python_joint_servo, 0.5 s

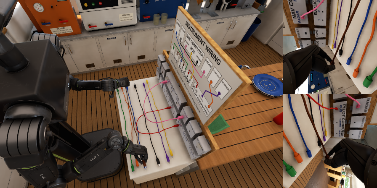R joints -19 15 -14 123 -37 -70 2, 387 -287 889, 9 -69 -72, 99 12 1, 2, tips 13 29 104, 13 49 106, 5 37 54, -8 34 49, -18 34 43. L joints -16 12 -21 122 -43 -74 5, 387 244 888, 8 69 -72, -99 12 -1, 1, tips 13 -29 104, 13 -50 106, 6 -37 54, -8 -34 48, -18 -34 44. Torso joints 830. Base. Camera 353 -406 1661, 13 56 -82, 97 -24 -1
right.servo_j([-0.327, 0.269, -0.247, 2.147, -0.639, -1.215, 0.043])
right.gripper.move(0.002)
right.move_thumb(0.013, 0.029, 0.104)
right.move_index(0.013, 0.049, 0.106)
right.move_middle(0.005, 0.037, 0.054)
right.move_ring(-0.008, 0.034, 0.049)
right.move_little(-0.018, 0.034, 0.043)
left.servo_j([-0.287, 0.204, -0.367, 2.122, -0.753, -1.287, 0.079])
left.gripper.move(0.001)
left.move_thumb(0.013, -0.029, 0.104)
left.move_index(0.013, -0.050, 0.106)
left.move_middle(0.006, -0.037, 0.054)
left.move_ring(-0.008, -0.034, 0.048)
left.move_little(-0.018, -0.034, 0.044)
torso.move(0.830)
base.move(0.000, 0.000, 0.000)

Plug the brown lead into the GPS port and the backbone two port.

right.servo_j([-0.568, 0.456, -0.264, 2.339, -0.558, -1.037, 0.003])
right.gripper.move(0.000)
right.move_thumb(0.015, 0.048, 0.096)
right.move_index(0.017, 0.029, 0.097)
right.move_middle(0.005, 0.038, 0.053)
right.move_ring(-0.009, 0.035, 0.048)
left.servo_j([-0.506, 0.399, -0.339, 2.323, -0.596, -1.074, -0.036])
left.gripper.move(0.000)
left.move_thumb(0.016, -0.051, 0.095)
left.move_index(0.017, -0.029, 0.097)
left.move_middle(0.006, -0.038, 0.053)
left.move_ring(-0.009, -0.036, 0.047)
left.move_little(-0.018, -0.035, 0.042)
torso.move(0.831)
